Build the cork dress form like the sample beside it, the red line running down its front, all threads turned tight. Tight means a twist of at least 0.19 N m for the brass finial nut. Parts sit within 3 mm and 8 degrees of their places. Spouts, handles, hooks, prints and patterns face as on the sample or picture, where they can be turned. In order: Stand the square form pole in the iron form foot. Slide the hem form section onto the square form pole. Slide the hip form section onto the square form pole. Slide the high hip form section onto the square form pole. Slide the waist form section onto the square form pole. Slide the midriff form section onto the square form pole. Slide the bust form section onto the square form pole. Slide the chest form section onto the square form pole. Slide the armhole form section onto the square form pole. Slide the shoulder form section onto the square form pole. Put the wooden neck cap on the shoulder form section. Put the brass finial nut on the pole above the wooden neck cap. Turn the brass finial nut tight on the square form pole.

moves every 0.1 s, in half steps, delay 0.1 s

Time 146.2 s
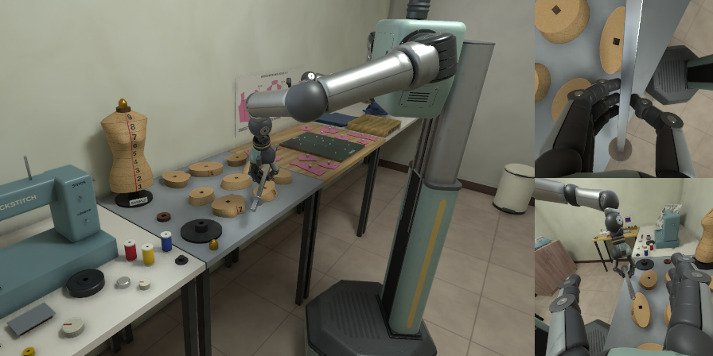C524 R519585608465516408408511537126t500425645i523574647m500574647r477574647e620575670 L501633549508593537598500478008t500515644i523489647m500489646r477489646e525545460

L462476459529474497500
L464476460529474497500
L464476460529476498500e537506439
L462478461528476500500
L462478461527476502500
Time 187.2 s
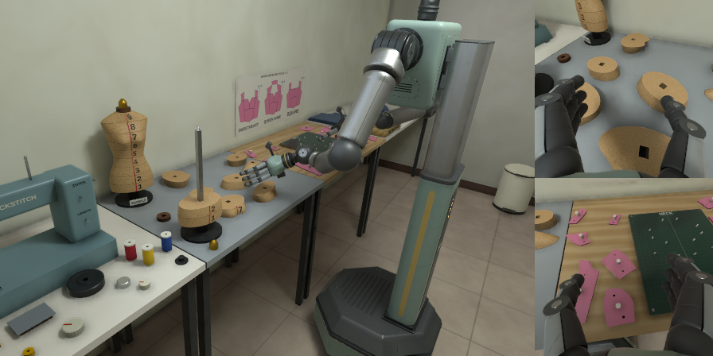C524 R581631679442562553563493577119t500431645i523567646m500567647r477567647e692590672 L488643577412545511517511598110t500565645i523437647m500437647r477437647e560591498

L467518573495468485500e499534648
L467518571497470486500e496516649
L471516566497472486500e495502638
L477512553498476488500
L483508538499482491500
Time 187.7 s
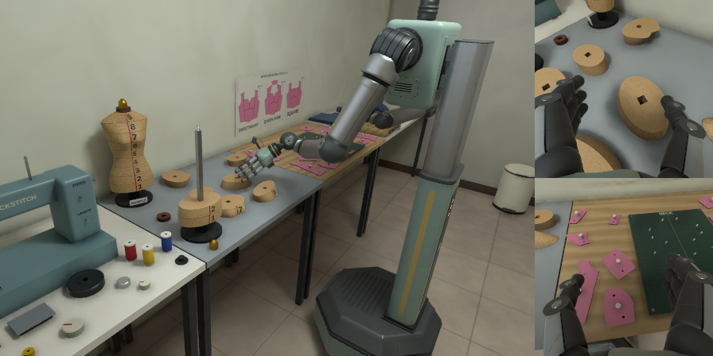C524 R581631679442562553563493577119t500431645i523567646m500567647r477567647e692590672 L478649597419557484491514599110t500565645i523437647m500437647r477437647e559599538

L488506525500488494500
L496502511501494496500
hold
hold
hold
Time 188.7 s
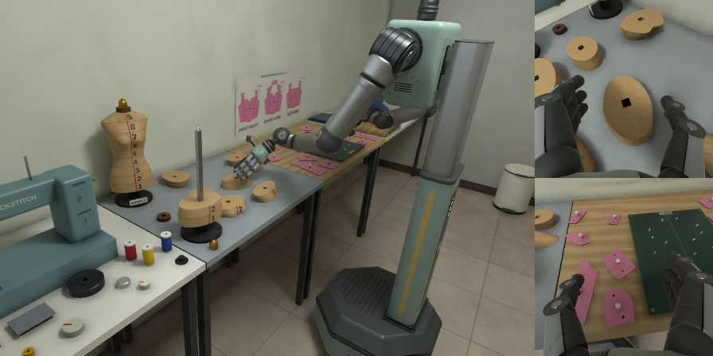C524 R582631679442562553563493577119t500431645i523567646m500567647r477567647e692590672 L475651603424561477482515597110t500565645i523437647m500437647r477437647e559597551

hold
L493512497
L484526498
L488536497
L494540498500502500500
L501536498
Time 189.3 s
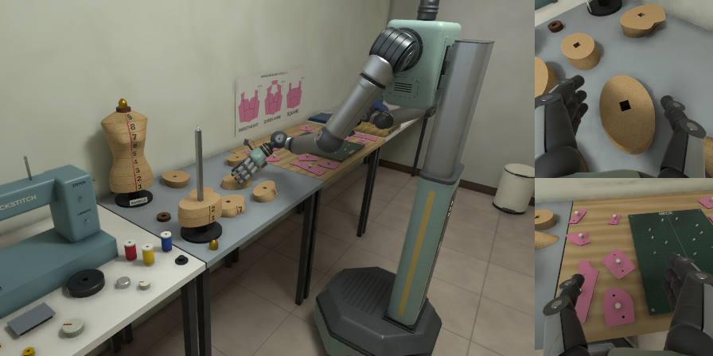C524 R581631679442562553563493577119t500431645i523567646m500567647r477567647e692590672 L473656603424561476481515597110t500565645i523437647m500437647r477437647e560597553

L501524498
L501512498
hold
hold
L501498498t500497500i500501500m500501500r500501500
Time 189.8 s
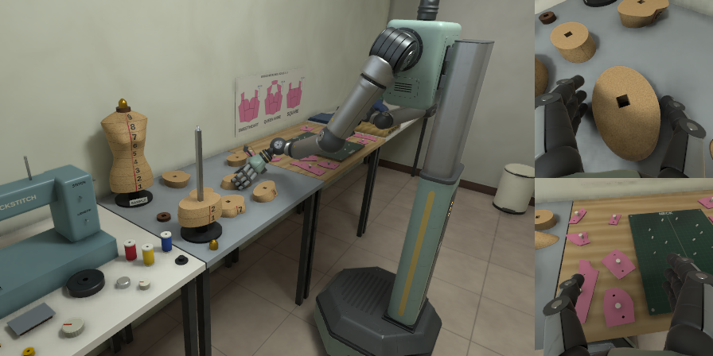C524 R582631679442562553563493577119t500431645i523567646m500567647r477567647e692590672 L472662603424561477482515597110t500565645i523437647m500437647r477437647e561597554

Lt500494500i500504500m500504500r500504500
Lt500491500i500508500m500508500r500508500
Lt500490500i500510500m500510500r500510500
Lt500492500i500511500m500511500r500511500
Lt500494500i500510500m500510500r500510500
Lt500506500i500504500m500499500r500499500
Lt500504500i500499500m500500499r500501500
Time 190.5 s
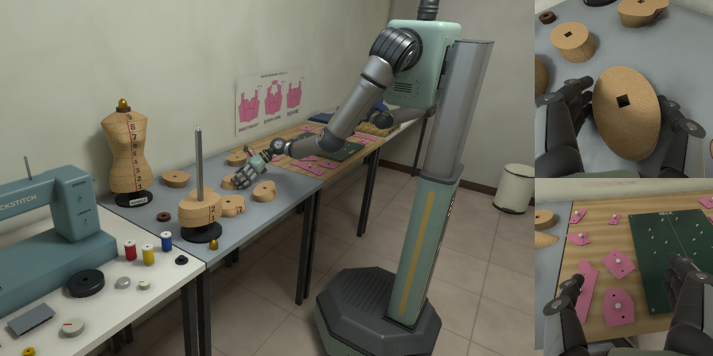C524 R582631679442562553563493577119t500431645i523567646m500567647r477567647e692590672 L472662603424561477482515597090t500556645i523450647m500448647r477448647e561597554

Lt500493501i500502500m500504500r500504500
Lt500480500i500509500m500511500r500511500
Lt500473499i500514499m500514500r500515500
Lt500477499m500515500r500515500
L501496498t500476498i500508499m500518499r500519499
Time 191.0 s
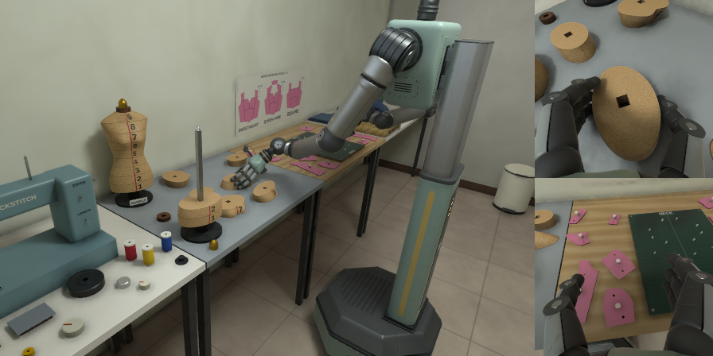C524 R582631679442562553563493577119t500431645i523567646m500567647r477567647e692590672 L472662603424561477482515597087t500554645i523461646m500449646r477448647e561597554

L501484498
L501468498e487498488
L503452499500502500500t500479499r500518499e482496480
L504440500500506500500t500481500i500498501m500515500r500515500e483498474
L514434503500516500500t500484500i500497501m500513500r500513500e485502455
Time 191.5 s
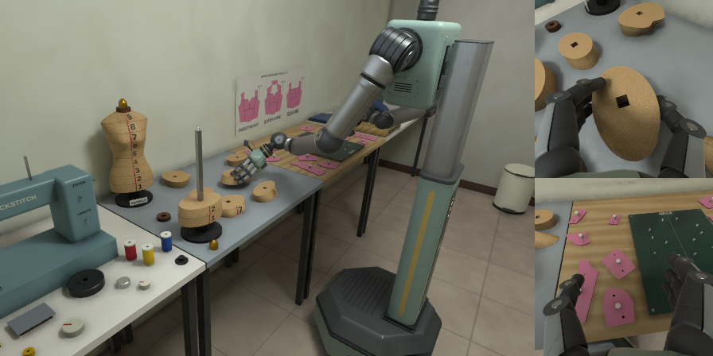C524 R581631679442562553563493577119t500431645i523567646m500567647r477567647e692590672 L473654603424561478484515598087t500554645i523466646m500449646r477448646e559597551

L524436505500526500500t500487500i500496500m500512500r500512500e487504437
L529446507500532500500t500488500i500496500r500513500e490504427
L531460508500536500500t500488501e495502425
L531462508500536500500
L531462508500536500500t500486501m500513500
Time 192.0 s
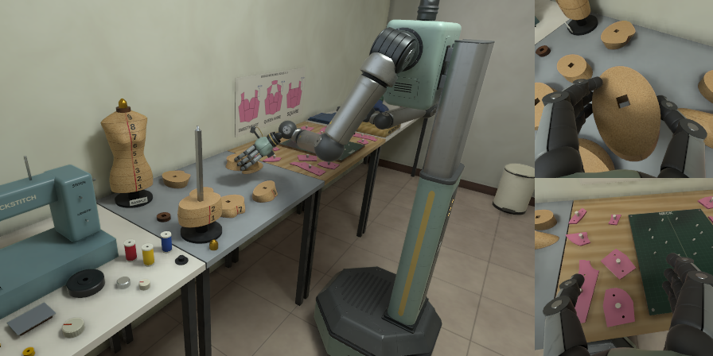C524 R582631679442562553563493577119t500431645i523567646m500567647r477567647e692590672 L480640606421561500511515598088t500555645i523462646m500449646r477448646e556598534

L530464510502536501500t500485500i500501500r500513500
L530464510502538501500t500484500m500513500
L531462508500538500500t500483500i500502500r500514500
L531462508500536500500e510486431
L530464510502536501500e514488437
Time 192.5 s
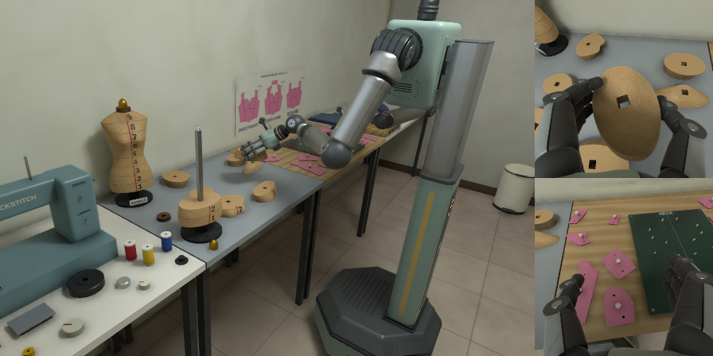C524 R581631679442562553563493577119t500431645i523567646m500567647r477567647e692590672 L488630609426561527544515588088t500555645i523462646m500449646r477449646e558596514

L530464510503536499500e521490442
L530464510501536498500
L530462510500538500500t500485501i500499500r500513500
L530462510502538501500
L530464510503538499500
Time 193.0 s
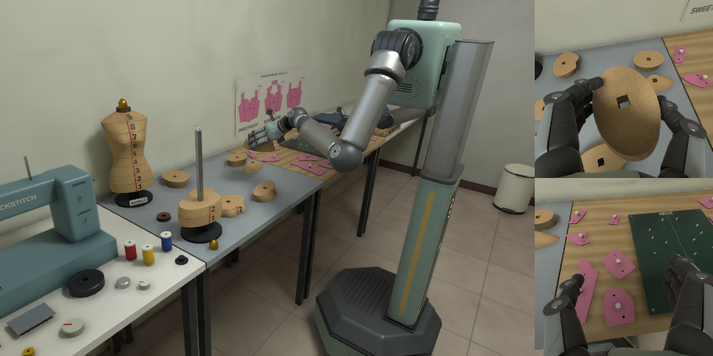C524 R581631679442562553563493577119t500431645i523567646m500567647r477567647e692590672 L496620613439561551572515568088t500555645i523463646m500449646r477449646e563593499

L530464510501538498500
L530464510499538497500
L530464510501536498500
L530464512501536498500
L530462512500538500500
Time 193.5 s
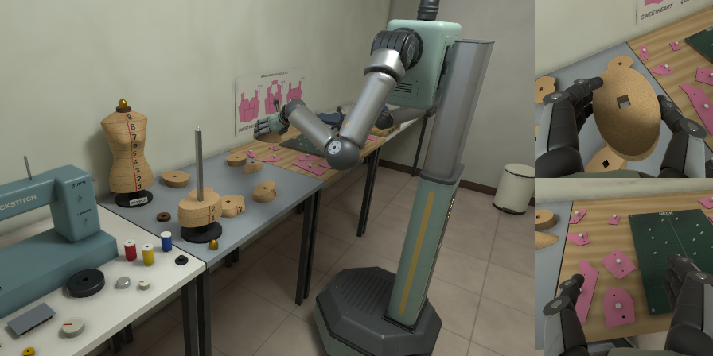C524 R581631679442562553563493577119t500431645i523567646m500567647r477567647e692590672 L505611616460561569591515540088t500555645i523462646m500449646r477449646e559589495

L528462511500538500500
L528462511501538498500
L528462511501536498500
L529462514500536500500
L529462514500538500500
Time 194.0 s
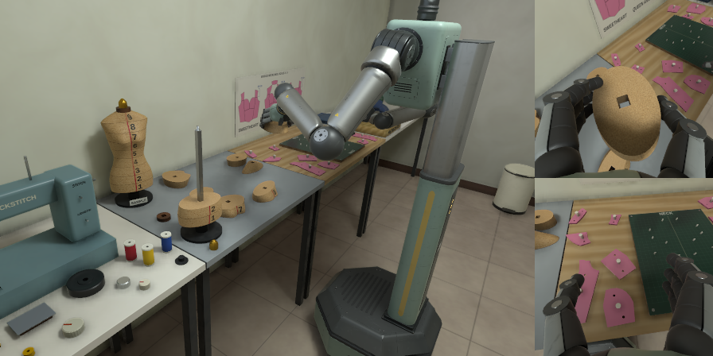C524 R581631679442562553563493577119t500431645i523567646m500567647r477567647e692590672 L513601619486561578599515506088t500555645i523462646m500449646r477449646e547582496

L529462514500538500500
L530462512500538500500
L530462512501538498500
L529460514501536498500e452464528
L531460514500536500500e448454527
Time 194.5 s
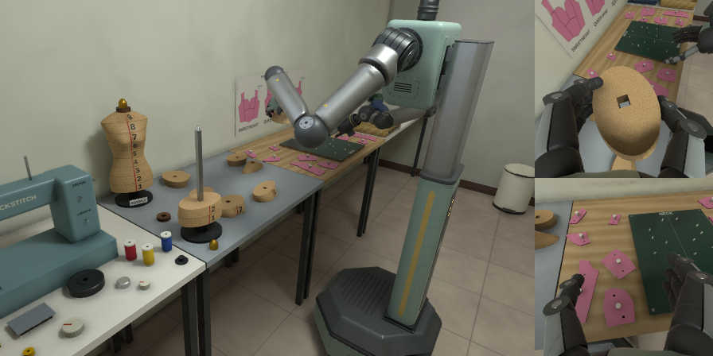C524 R581631679442562553563493577119t500431645i523567646m500567647r477567647e692590672 L521591623514561578595515472088t500555645i523462646m500449646r477449646e535576502

L529462514500536500500e451452530
L529462514500538500500e454452535
L530464512500536500500e457454539
L529462514500536500500e460454542
L529462514500536500500e461452549
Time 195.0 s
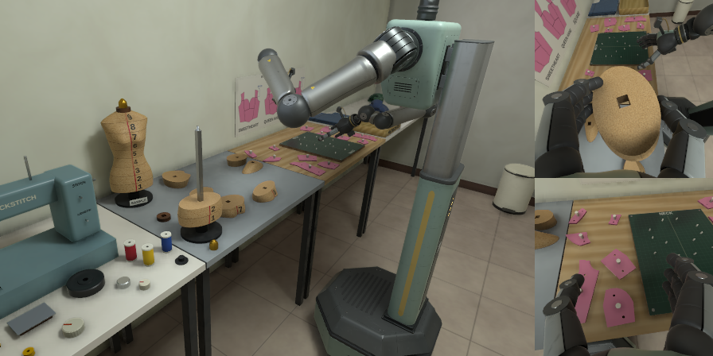C524 R581631679442562553563493577119t500431645i523567646m500567647r477567647e692590672 L530581627540561569580515441088t500555645i523462646m500449646r477449646e522563511

L531460514500538500500e464450552
L533462515501538498500e467448556
L531462514501536498500e473450558
L529462514500534500500e476446561
L531462514500536500500e479442565
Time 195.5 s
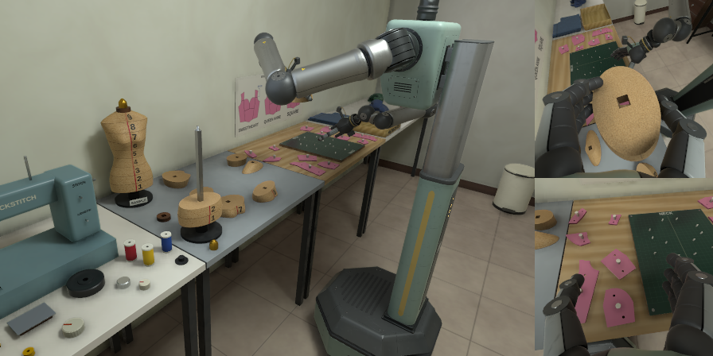C524 R581631679442562553563493577119t500431645i523567646m500567647r477567647e692590672 L538571631561561551554514417088t500555645i523462646m500449646r477449646e513549525

L533462515502538501500e480432565
L532462517502536501500e484426567
L531462514500534500500e489418565
L530464512500532500500e494418562
L525470512500528500500e502426559
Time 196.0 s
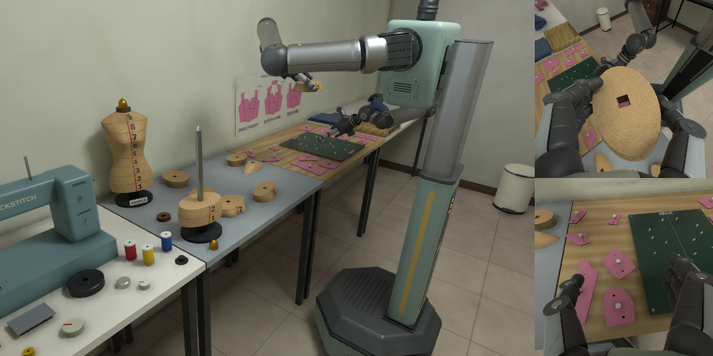C524 R581631679442562553563493577119t500431645i523567646m500567647r477567647e692590672 L546562635575561527523514404088t500555645i523462646m500449646r477449646e508530541

L520478508500522500500e507442548
L514484503500516500500e505460536
L506490500e505478519
hold
hold
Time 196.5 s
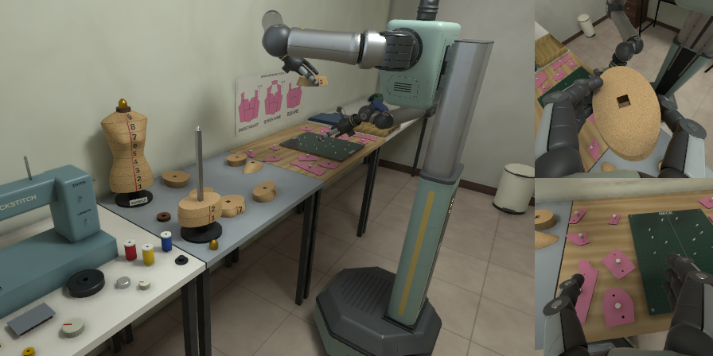C524 R582631679442562553563493577119t500431645i523567646m500567647r477567647e692590672 L550557637578560516509514401088t500555645i523462646m500449646r477449646e509517552

hold
B500501501
B501508506
B503520515
B504533526
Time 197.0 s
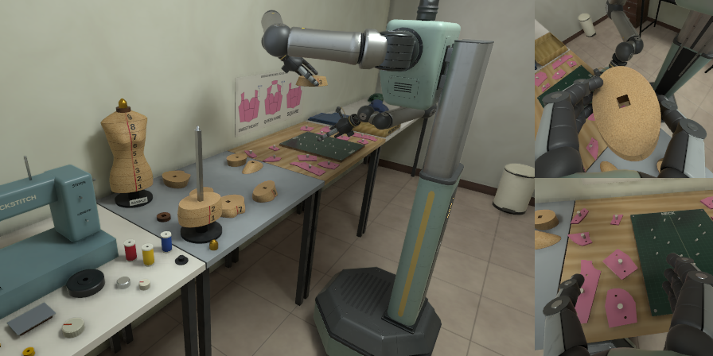C524 R579631678441562552562494578119t500431645i523567646m500567647r477567647e691590671 L548557635578561516510514401088t500555645i523462646m500449646r477449646e509517550

B505545536
L493498486502500501500t500484500 B506555543
B506560547
B506559547
B505555544
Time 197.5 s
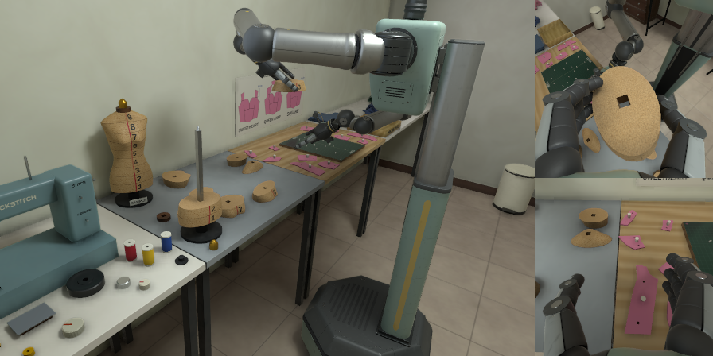C524 R545631644434562543550493586119t500431645i523567646m500567647r477567647e660590657 L520558596574561528525515404088t500555645i523462646m500449646r477449646e496517511

B505549539
B504539532
B503526522
B501513511
B504505505
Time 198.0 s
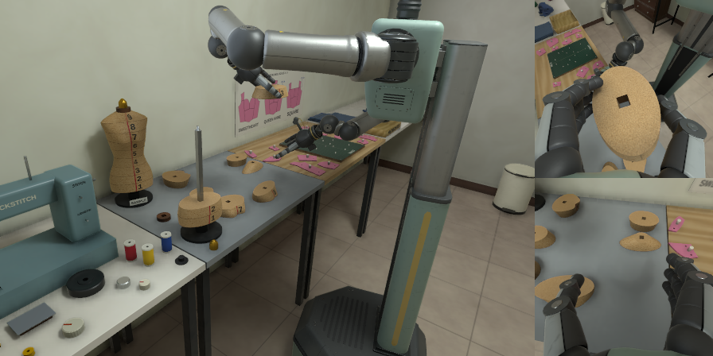C524 R523631615429562535539493592119t500431645i523567646m500567647r477567647e633590640 L505557564570561537536515408088t500555645i523462646m500449646r477449646e490517474

L509498510 B512506509
B523513517
B533520525
B541526531
B546530536
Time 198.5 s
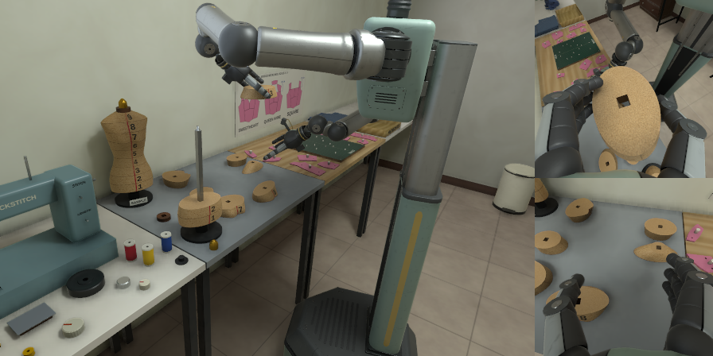C524 R506631608427561530533494594119t500431645i523567646m500567647r477567647e616590638 L492557557568561541541514410088t500555645i523462646m500449646r477449646e483517465

B550533539
B551533540
B551533540
B548531537
B542527533
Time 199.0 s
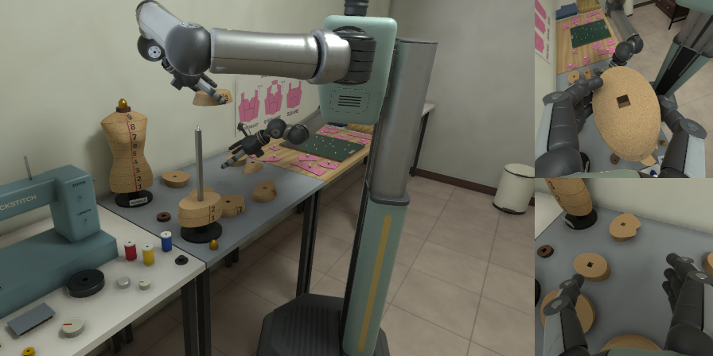C524 R464631582424562519519493598119t500431645i523567646m500567647r477567647e570590629 L456557529561561551554515417088t500555645i523462646m500449646r477449646e463517438

B536523529
B526516521
B517510513
B507504505
hold
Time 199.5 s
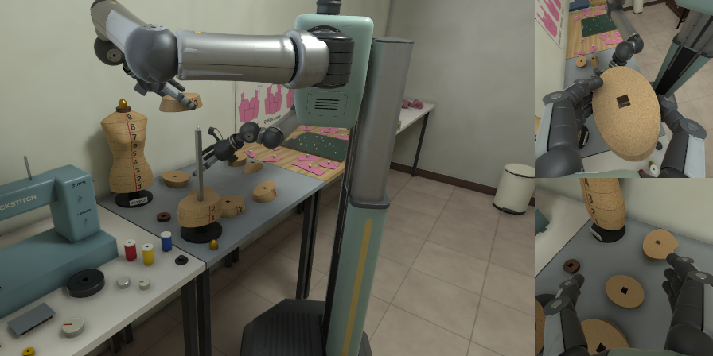C524 R442631564422562513511493599119t500431645i523567646m500567647r477567647e541590619 L439557511557561556561515422088t500555645i523462646m500449646r477449646e452517418

hold
hold
hold
hold
hold
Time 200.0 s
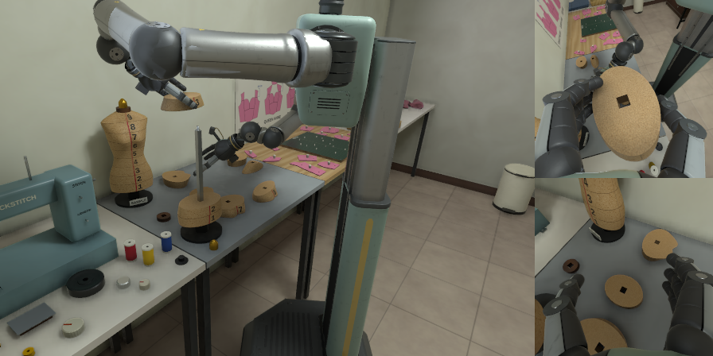C524 R443631565422562513511493599119t500431645i523567646m500567647r477567647e540590619 L440557512557561555561515422088t500555645i523462646m500449646r477449646e452517419

hold
hold
hold
L510502496500506500500
L521508491500512500500e497484503
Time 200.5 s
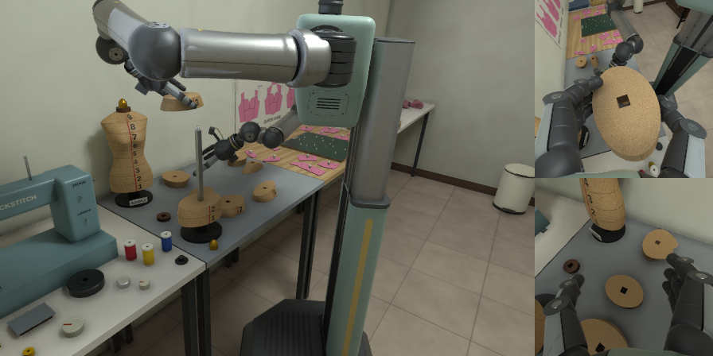C524 R443631565422562513511493599119t500431645i523567646m500567647r477567647e540590619 L440557512557561555560515422088t500555645i523462646m500449646r477449646e452517419

L531514487500516500500e500478500
L539518483500520500500e499478502
L543524485502524501500e499474508
L540530486500522500500e498474510
L526530489499514502500e500482506
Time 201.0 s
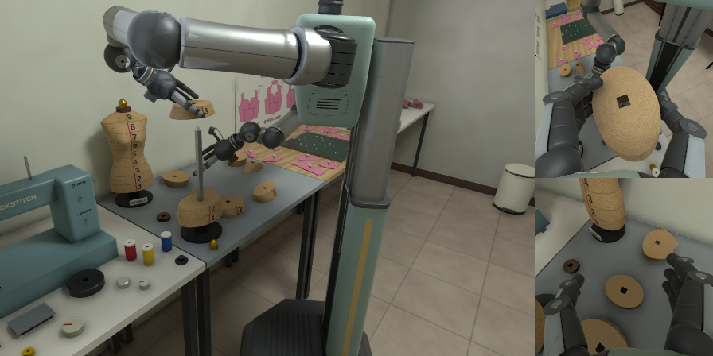C524 R443631565422562513511493599119t500431645i523567646m500567647r477567647e540590619 L449563508566561544545515412088t500555645i523462646m500449646r477449646e452512419

L513528494499508502500e498488506
L508516497e499492504
hold
L503498499
hold
L503500499
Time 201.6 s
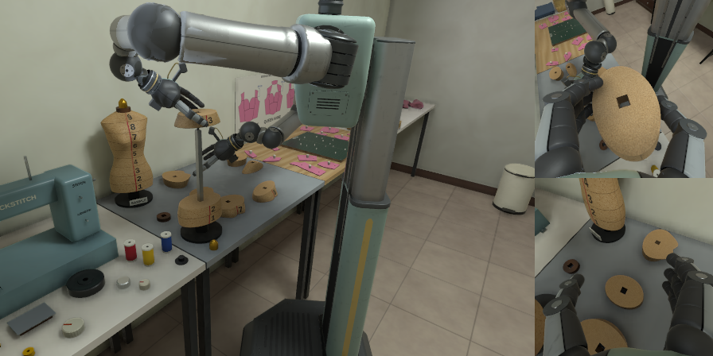C524 R443631565422562513511493599119t500431645i523567646m500567647r477567647e540590619 L452568507568561540540515410088t500555645i523462646m500449646r477449646e452509420

L501508498504498501500
L501516496506498502500e503506486
L504520495e503500493
L503518497
L503520499
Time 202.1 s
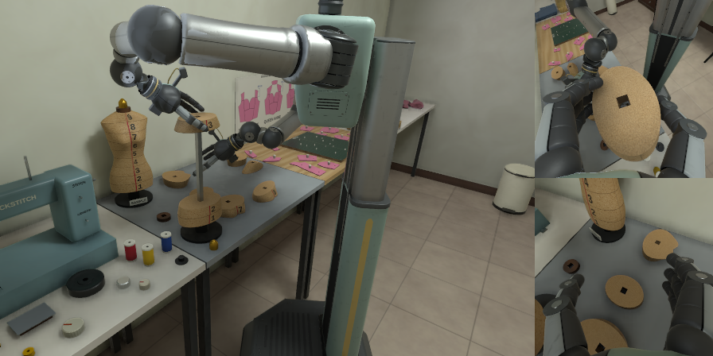C524 R443631565422562513511493599119t500431645i523567646m500567647r477567647e540590619 L452572506567561542541517410088t500555645i523462646m500449646r477449646e453510418

L502522501
L502530501
L503540499
L503556499e494522510
L503574499e494530515
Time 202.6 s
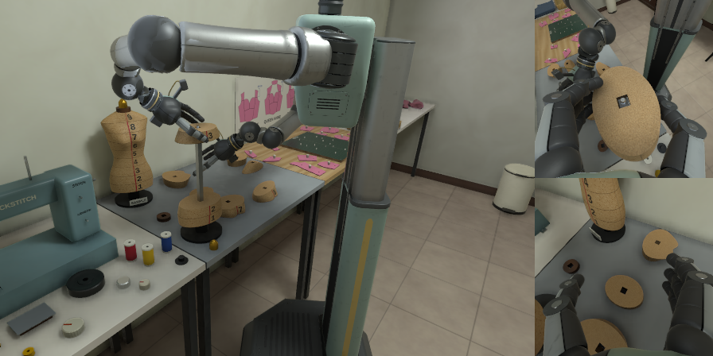C524 R443631565422562513511493599119t500431645i523567646m500567647r477567647e540590619 L452581506567561542541517410088t500555645i523462646m500449646r477449646e452514419

L503586499e495540517
L503594499e494554521
L503594499
L504596500
L504594501501500503500
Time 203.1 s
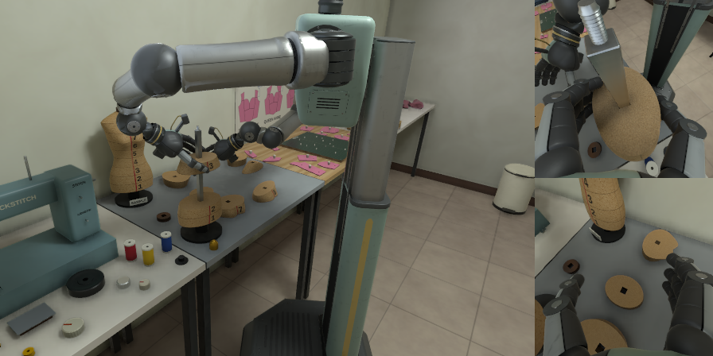C524 R443631565422562513511493599119t500431645i523567646m500567647r477567647e540590619 L452606506568560542541517410088t500555645i523462646m500449646r477449646e450526423

L503590499
L503584499
L503570499
L503550499
L502532501
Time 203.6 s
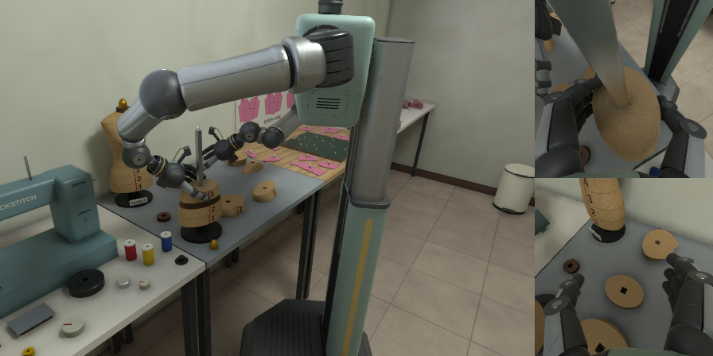C524 R443631565422562513511493599119t500431645i523567646m500567647r477567647e540590619 L452629507567561542541518410088t500555645i523462646m500449646r477449646e450539431

L503522499
L503516499
L503508499
hold
hold
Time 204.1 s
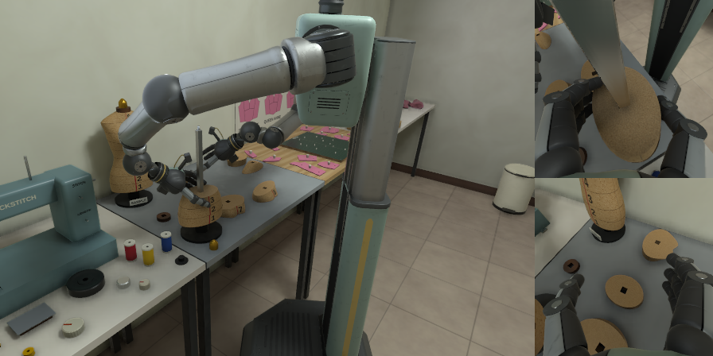C524 R443631565422562513511493599119t500431645i523567646m500567647r477567647e540589619 L452633507567561543541518410088t500555645i523462646m500449646r477449646e450542434

R501512498500506500500t500498500i500502500m500502500r500502500 Lt500488501m500509500r500510500
R503526497500514500500t500496500i500504500m500505500r500504500 Lt500496500m500503500r500503500
R507540494500522500500i500504500m500504500e520548424 Lt500501500m500500501r500499500
R507552492500528500500r500502500e538556394 Li500499500m500500501
R509556493502530501500e542550383 Lt500501500i500498500
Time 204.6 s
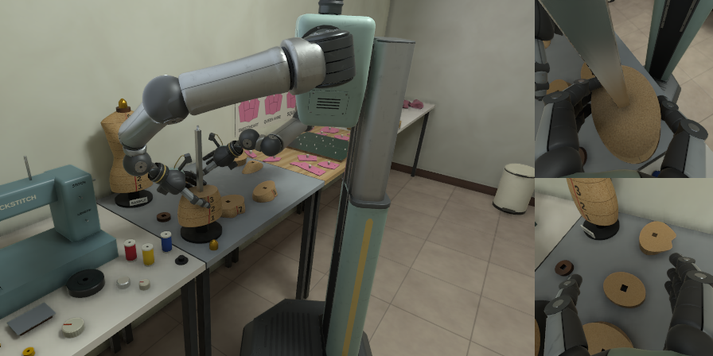C524 R443638565424562522523494597126t500427645i523572646m500572646r477571647e542595610 L452633507567561542541518410091t500556644i523462646m500447646r477446646e451542434

R509554495502530501500e536536387 Lt500501500i500498500m500501500r500500501
R508544497500524500500e522524412 Lt500503500i500496500m500498499r500498500
R505530498500516500500e510514442 L499498497t500506500i500489500m500495500r500494500
R503514499 L488488493t500506500i500480500m500491500r500490500
R502502501500502500500 L476474490t500507500i500476499m500489500r500489500
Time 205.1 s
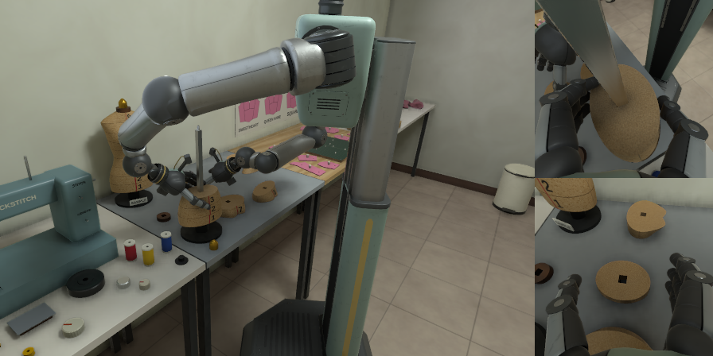C524 R445650564431561538543493590126t500426645i523572646m500572647r477572647e550604585 L451633506567561543541518410100t500560645i523455647m500442646r477442646e451542434

L464460483i500484499m500493500r500493500
L456454476500496500500t500503500i500494500m500498500r500499500
L456452465498486499500m500502500r500502500
L465458454499476497500r500503500e507476440
L477468450499470497500
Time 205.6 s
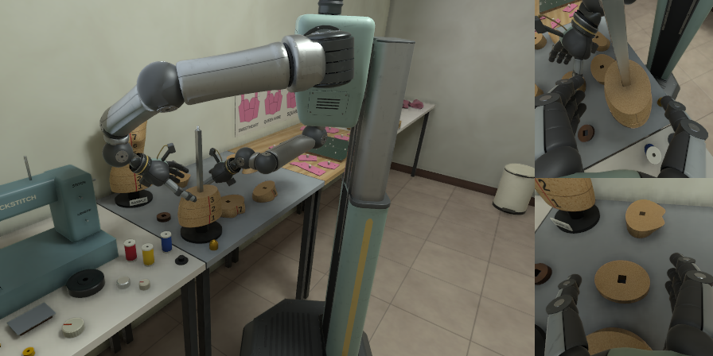C524 R445650564431561538543493590126t500426645i523572646m500572647r477572647e551604585 L440622500564561547547517414112t500565645i523436647m500435646r477435647e449535432

L483476450499466497500r500501500
L487480452499464497500
L488480454499464497500
L490480455499464497500
L490480455499462497500t500499500
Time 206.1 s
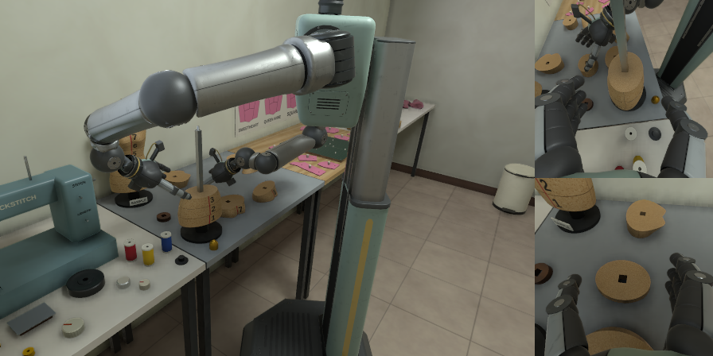C524 R445650564431561538543493590126t500426645i523572646m500572647r477572647e551604585 L435616487547560565573515433112t500566645i523437647m500436646r477436647e459535407

L488478454499462497500
L490480455499464497500
L490480455499464497500
R502500501 L487480456501464498500
L488478459501464498500
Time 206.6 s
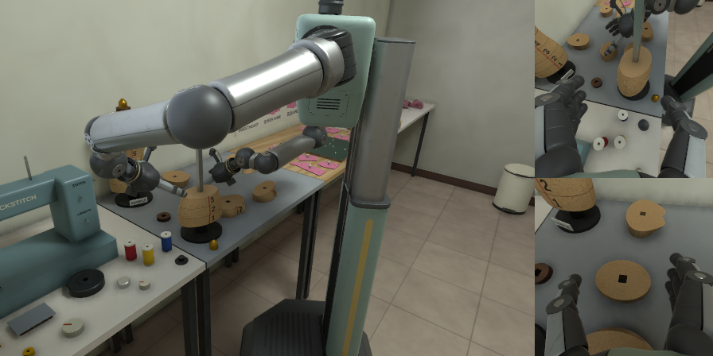C524 R445650564431561538543493590126t500426645i523572646m500572647r477572647e551604585 L431611474523560576592512463111t500565645i523437647m500436646r477436647e476537386

L489478457501464496500
L489478457501464496500
L490480460501466498500
L490482461499468497500
L491484468501472498500
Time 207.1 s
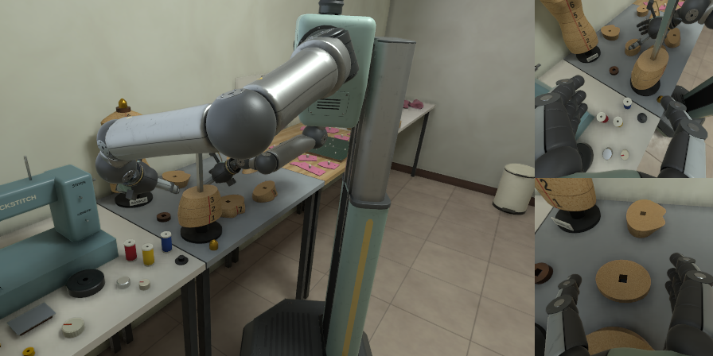C524 R445650564431561538543493590126t500426645i523572646m500572647r477572647e550604584 L427606462498559580599510495111t500565645i523437647m500436646r477436647e493536374

L494488476501478498500
L498490484500484500500
L499494493500492500500
hold
hold
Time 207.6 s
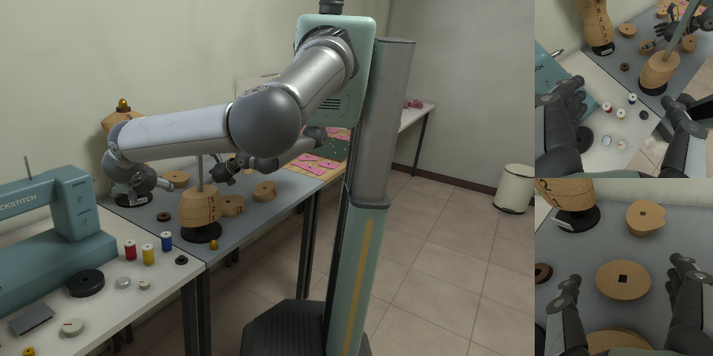C524 R445650564431561538543493590126t500426645i523572646m500572647r477572647e550604585 L425603457486559579599508511111t500565645i523437647m500436646r477436647e501533370

hold
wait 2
L503498503
L504498506
hold
hold
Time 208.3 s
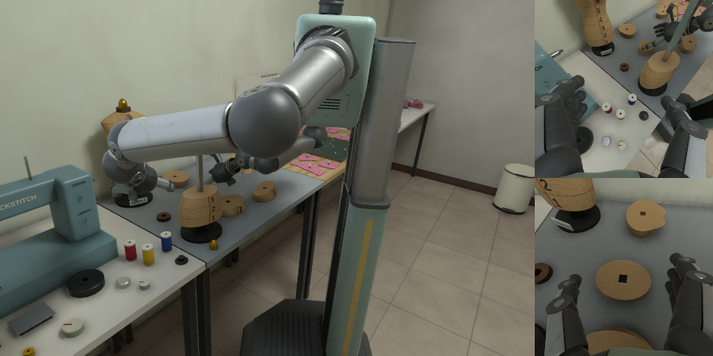C524 R445650564431561538543493590126t500426645i523572646m500572647r477572647e550604585 L425603457487559579599508510111t500565645i523437647m500436646r477436647e501533370

hold
R493512506e504502489
R487526510e507502483 Le496494500
R490536509500500500500e503502488
R494542504
R499536502
